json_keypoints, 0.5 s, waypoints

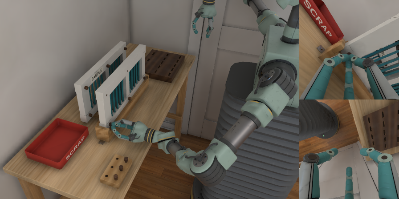R 393 -270 269, 0 0 -100, 64 -77 0, 62, tips 0 -39 147, 33 19 146, -34 20 147. L 621 332 36, 100 1 0, 0 0 100, 0, tips 0 6 147, 7 -4 147, -6 -4 147. Base. Camera 181 1078 847, 28 -74 -61, -93 -37 2
{"right": {"points": [393.5, -270.1, 388.6, 367.3, -238.3, 268.7, 419.4, -301.4, 268.4], "thumb": [0.0, -39.2, 146.7], "index": [33.2, 19.5, 146.3], "middle": [-33.6, 19.8, 146.7]}, "left": {"points": [501.2, 330.8, 36.6, 621.2, 331.9, 46.4, 621.2, 331.9, 26.4], "thumb": [0.0, 5.6, 147.3], "index": [6.5, -4.3, 146.8], "middle": [-6.4, -4.4, 147.2]}, "base": [0.0, 0.0, 0.000]}

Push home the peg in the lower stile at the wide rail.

{"right": {"points": [394.5, -270.1, 388.2, 367.9, -238.2, 268.4, 420.2, -301.5, 268.1], "thumb": [0.0, -39.4, 146.6], "index": [32.8, 20.3, 146.1], "middle": [-33.8, 19.7, 146.8]}, "left": {"points": [468.7, 334.9, 47.5, 589.1, 336.0, 51.1, 588.0, 336.0, 31.1], "thumb": [0.0, -3.4, 143.2], "index": [-2.8, 1.6, 141.5], "middle": [3.7, 2.5, 141.3]}}
